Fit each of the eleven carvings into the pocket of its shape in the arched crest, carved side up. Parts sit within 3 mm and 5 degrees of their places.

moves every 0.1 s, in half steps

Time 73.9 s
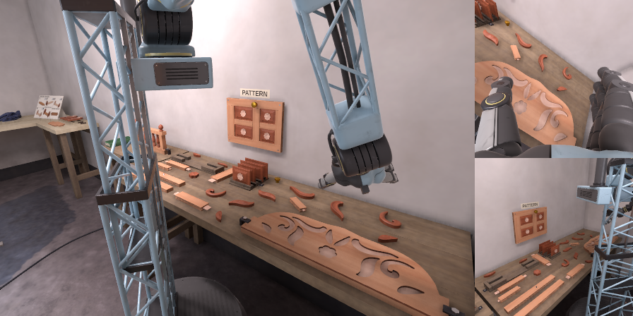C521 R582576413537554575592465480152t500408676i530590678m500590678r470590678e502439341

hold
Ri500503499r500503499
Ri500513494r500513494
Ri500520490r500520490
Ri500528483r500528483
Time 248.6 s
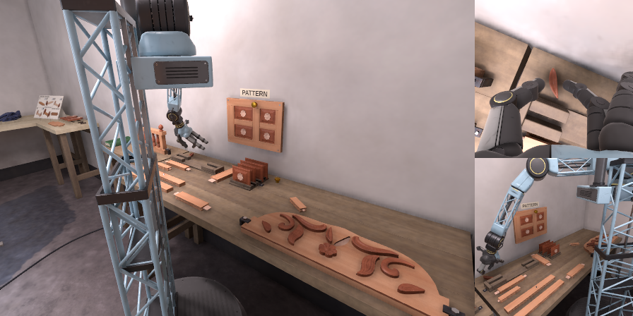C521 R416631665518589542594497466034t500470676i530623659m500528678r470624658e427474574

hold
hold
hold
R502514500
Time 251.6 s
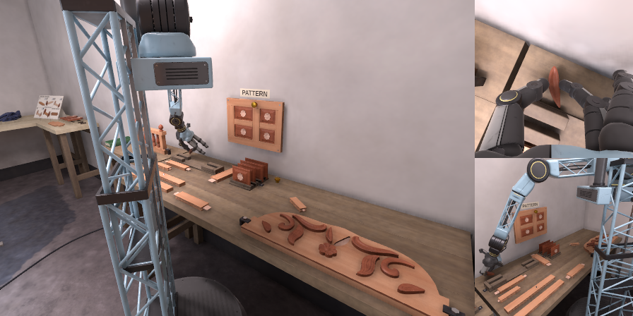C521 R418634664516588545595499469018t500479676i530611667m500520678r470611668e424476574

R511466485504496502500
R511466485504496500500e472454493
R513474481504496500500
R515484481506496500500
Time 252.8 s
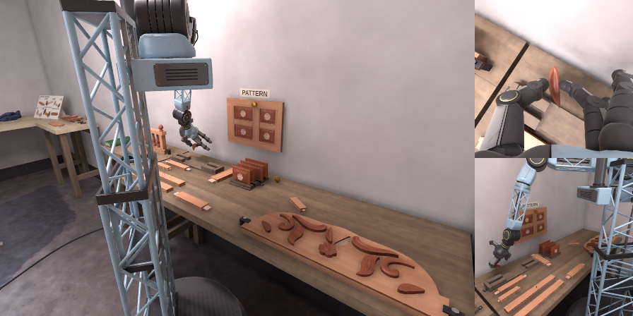C521 R425624654508583555598504480018t500479676i530611668m500520678r470611668e440460576

R513490483506496502500
R511490483506494500500
R524486467510490500500
R541480444516484499500
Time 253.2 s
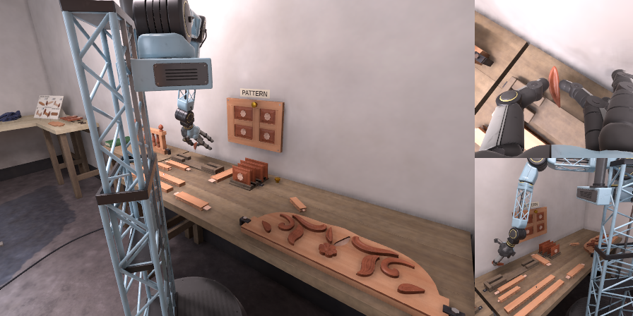C521 R429621648505579561599505486018t500479676i530611668m500520678r470611668e450458576

R555476427520482499500
R562476413524480495500e598496489
R567478399526480489500e576504490
R573482390521482485500e556506491
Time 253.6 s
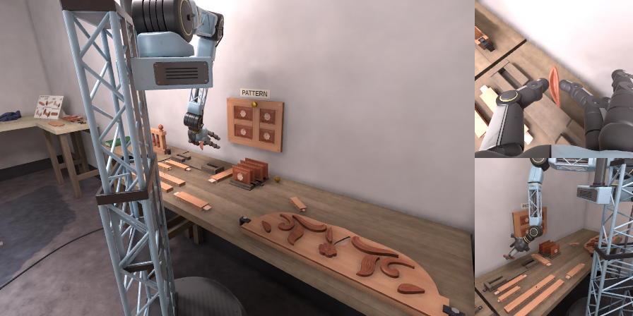C521 R443615629499567574600500501018t500479676i530611668m500520678r470611668e470457574

R577486388517486481500e536506494
R577488390511490475500e518506497
R577488392505492474500e512506497
R577492390499494472500e500504500
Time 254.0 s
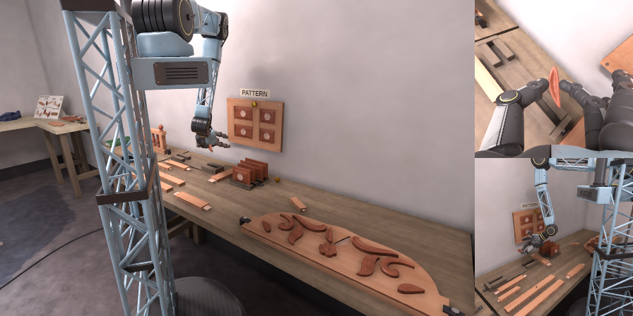C521 R459612605504562578598483509018t500479676i530611668m500520678r470611668e476457573

R579496390495494470500e492506502
R577496392491494470500e494504502
R579496392487492473500e500504500
R581498390481490475500e504500498
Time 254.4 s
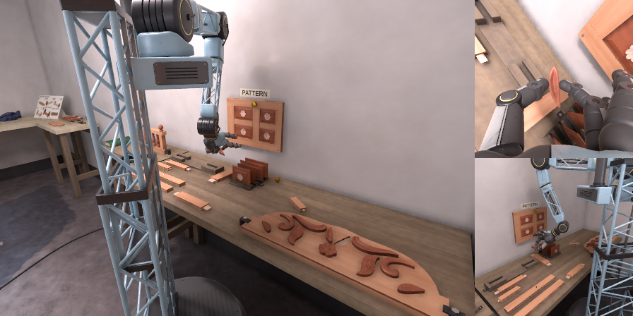C521 R475611582512567573592465518018t500479676i530611668m500520678r470611668e476457573

R581500392479486477500e506496500
R579500394477484479500e512500497
R579500394475482481500e516504495
R579500392475480483500e516506497
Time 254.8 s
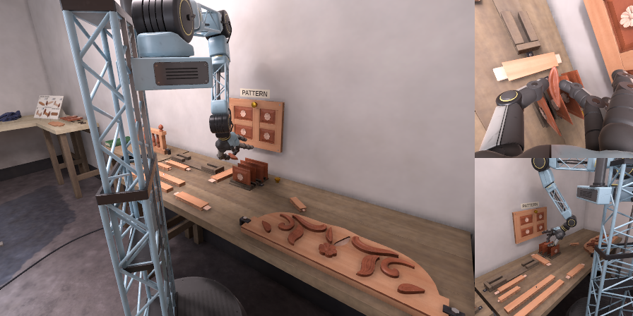C521 R492611559513577563582456536018t500479676i530611668m500520678r470611668e479458573

R577498392477478485500e520514497
R577498394477476485500e528518495
R579500396477476487500e530526493
R579500394475474489500e528528493
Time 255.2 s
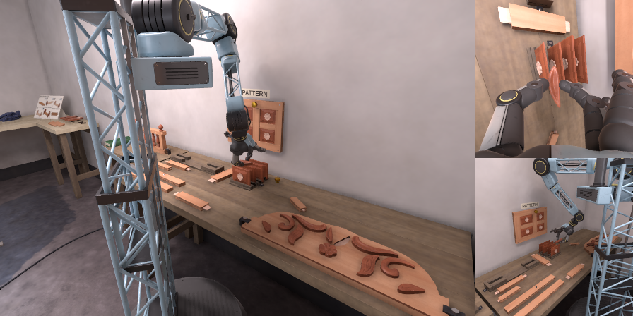C521 R507611538511584553571456555018t500479676i530611668m500520678r470611668e485462571

R577498394475474489500e530532491
R577498394477472489500e532540493
R577500394478472491500e530548491
R577502396478470493500e531552489
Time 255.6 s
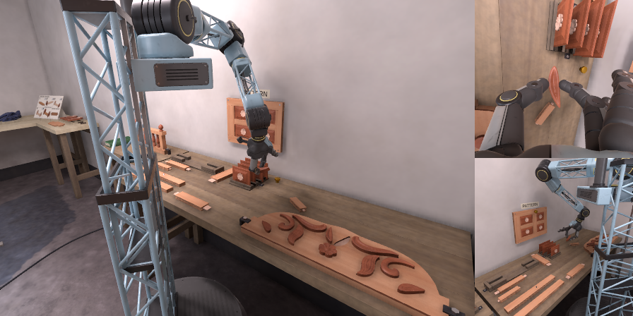C521 R525611512506592539552464578018t500479676i530611668m500520678r470611668e492471569

R575502396478470493500e533556484
R577502396476470493500e533558480
R577502396476468493500e533560478
R577504396478468497500e537568474
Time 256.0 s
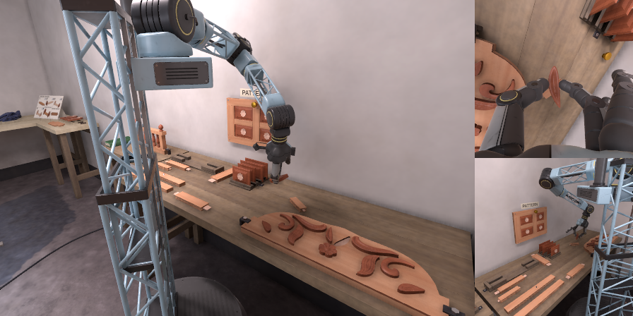C521 R542612489502597524529477593018t500479676i530611668m500520678r470611668e500484565

R575506396478468501500e541570468
R577508396478466505500e550566460
R577510396478466509500e554562455
R572512405480468511500e566544447
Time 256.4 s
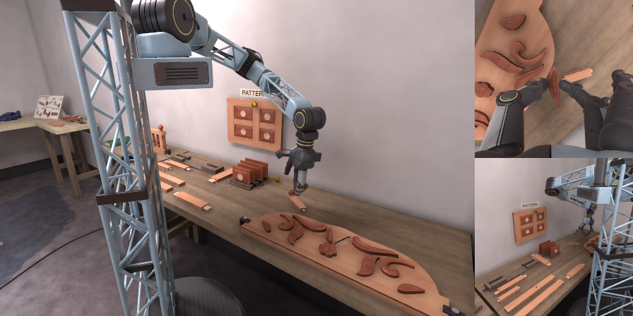C521 R558613466492599508505492600018t500479676i530611668m500520678r470611668e512499556

R564512415485472513500e571524445
R560512419489474515500e569522443
R558514423489476517500e567522439
R556518423491478518500e571512435
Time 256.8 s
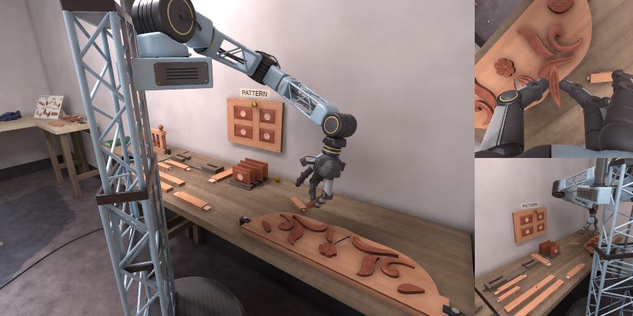C521 R571616448479598497486500599018t500479676i530611668m500520678r470611668e527504543

R557520425493478518500e573512427
R557524427495480520500
R555526429495480522500e558530417
R549536434497484522500e562518409
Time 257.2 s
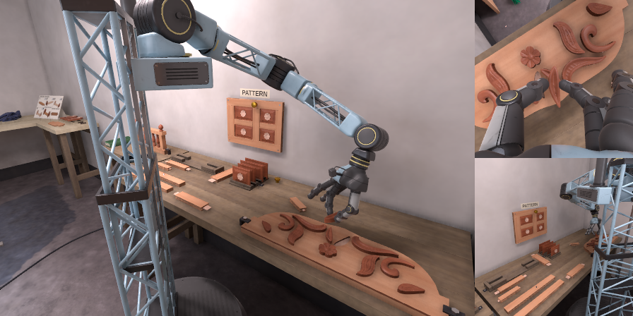C521 R583622432464593489471499596018t500479676i530611668m500520678r470611668e542509525

R543550442499486520500e556520407
R530554459499490514500e544514422
R513548481e528504453
R504532500e511502481
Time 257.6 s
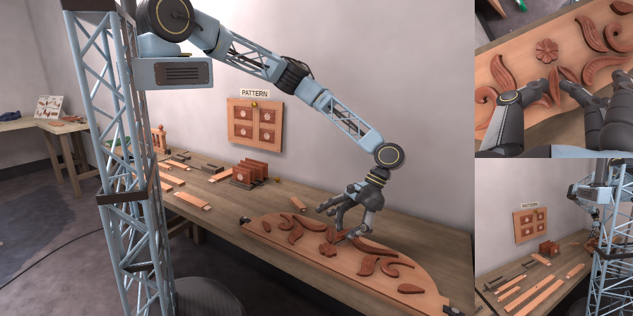C521 R588633425456589487466497594018t500479676i530611668m500520678r470611668e552511508

R498514502500500498500e500506498
hold
hold
hold
R502502500500498500500
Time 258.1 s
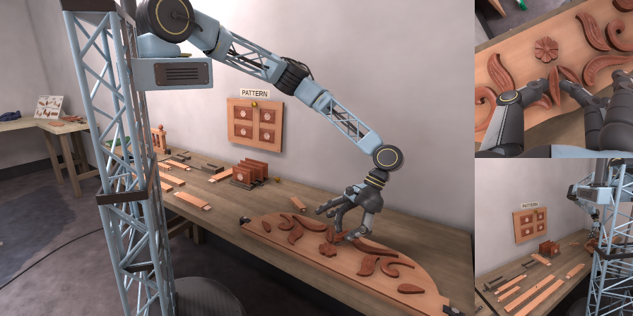C521 R588633425456589487466497594018t500479676i530611668m500520678r470611668e552512508

R502506500500494500500
R502510500
R500514500
R500516498
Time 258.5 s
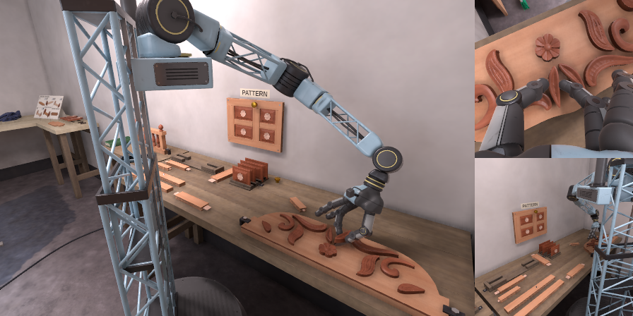C521 R588635425457589486463497593018t500479676i530611668m500520678r470611668e552513507

R498514498e508496490
R498508500e514482489
R502504500e512484491
Re506490496
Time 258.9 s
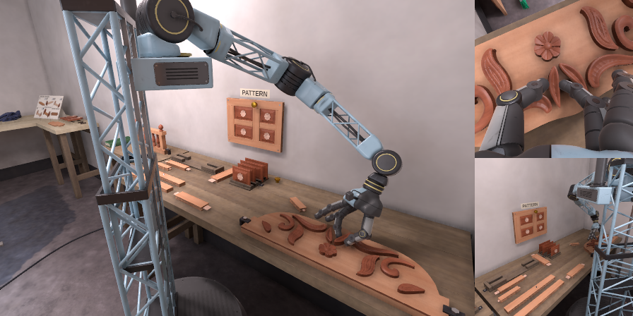C521 R588638425457589486463497593018t500479676i530611668m500520678r470611668e554512505

hold
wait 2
R498500500
R496500500
hold
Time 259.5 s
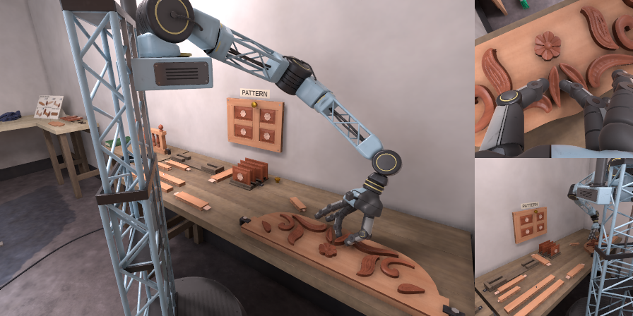C521 R588638425457589486463497593018t500479676i530611668m500520678r470611668e554511505

R498502500
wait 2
Rt500502499m500498499r500503498
Rt500501500m500499500r500501500
Rt500499500m500501500
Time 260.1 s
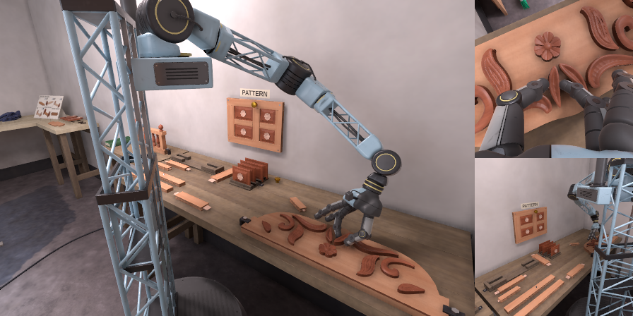C521 R588638425457589486463497593018t500479676i530611668m500521678r470612668e554511506

hold
Rt500498500m500501500
Rt500497500m500501500
Rt500493500i500501499m500505499r500501500
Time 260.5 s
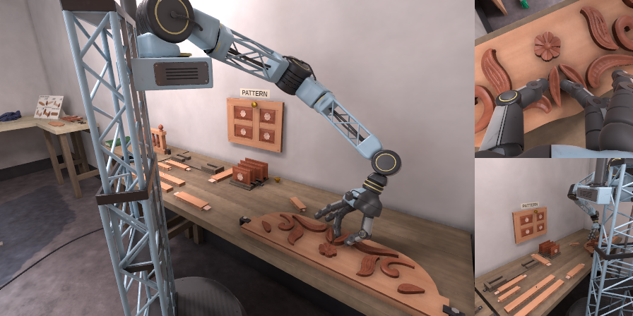C521 R588638425457589486463497593021t500478676i530611668m500522679r470611668e554511506

Rt500492500i500507495m500504499r500507495
Ri500510492m500502500r500509493
Rt500494500i500510492r500506495
Ri500508494r500506495
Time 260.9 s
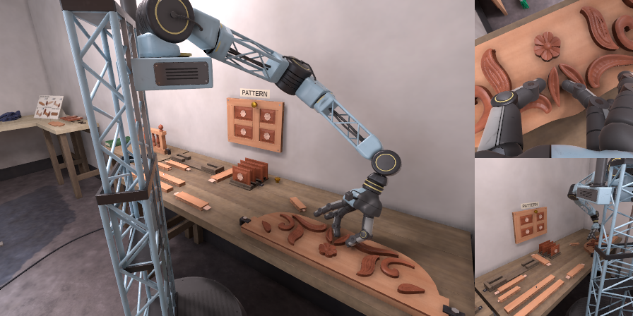C521 R588638425457589486463497593030t500472675i530619661m500525678r470619662e554511505

Rr500505495
Rt500499501i500502498r500505496
hold
Rt500500501i500501499r500505496
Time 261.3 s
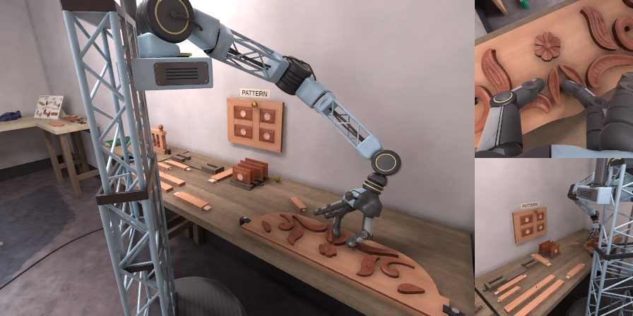C521 R588638425457589486463497593031t500471676i530621660m500525678r470622660e554511505

R500492500t500501501i500503497
R500476500i500503497r500502498
R500450498t500502500i500505496
R498428498
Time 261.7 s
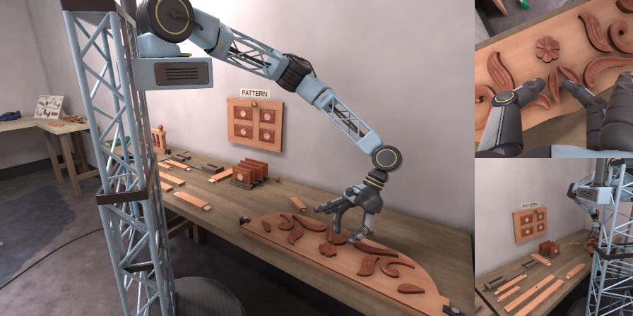C521 R588632425457589486463497593030t500471677i530620661m500525678r470625657e554507507

R492414500i500505496
R480412505i500503497
R466420508i500501499
R452430508
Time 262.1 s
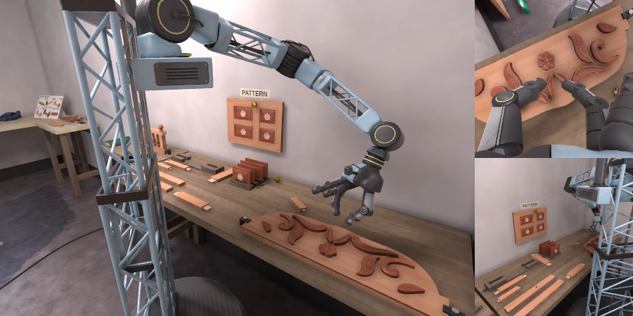C521 R584614425457589486463497593030t500472676i530625657m500525678r470625657e554494516

R450446508e480466543
R460464508
R474482505
R490492502
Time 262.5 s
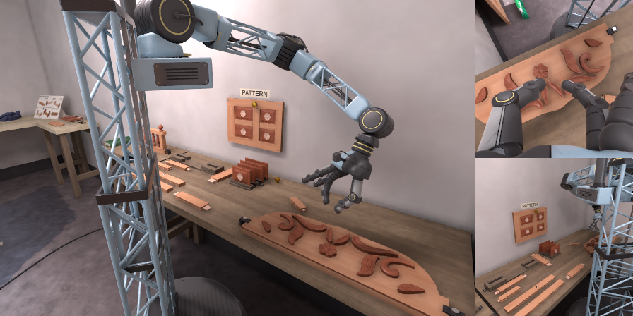C521 R575605427457589486463497593030t500472676i530625657m500525678r470625657e550488523

hold
R500502500
hold
hold
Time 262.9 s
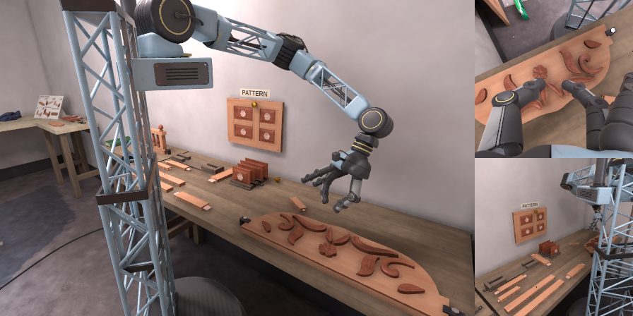C521 R575605427457589486463497593029t500472676i530625657m500525678r470625657e550488523

hold
hold
hold
hold
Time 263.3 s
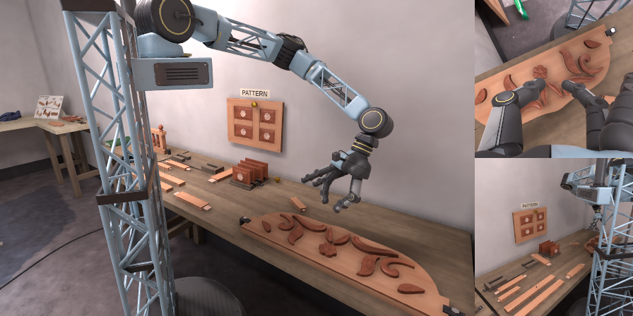C521 R575605427457589486463497593029t500472676i530625657m500525678r470625657e550488523

hold
hold
hold
hold
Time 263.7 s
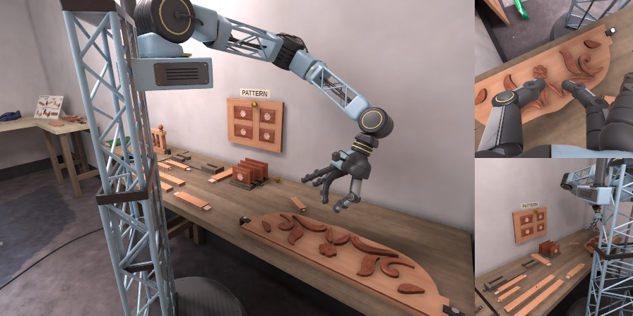C521 R575605427457589486463497593029t500472676i530625657m500525678r470625657e550489523

done
